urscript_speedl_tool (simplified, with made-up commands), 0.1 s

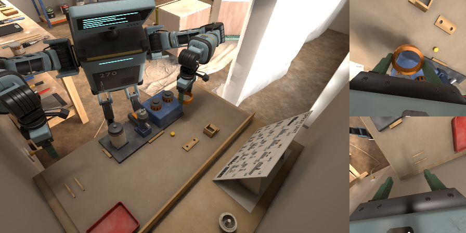R -399 600 393, 0 100 -1, 56 -1 -83, 83. L 84 661 740, 1 100 -1, -50 0 -87, 78. Base. Camera 835, 4 74 67, 100 -5 0

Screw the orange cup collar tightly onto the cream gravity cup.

right: speedl(in_tool([0.000, 0.000, 0.000, 0.00, 0.00, 0.00]), a=5)
right: rq_move(62)
left: speedl(in_tool([-0.123, 0.184, -0.101, 0.00, -0.07, -0.54]), a=5)
left: rq_move(84)
set_base([0.000, 0.000, 0.00])
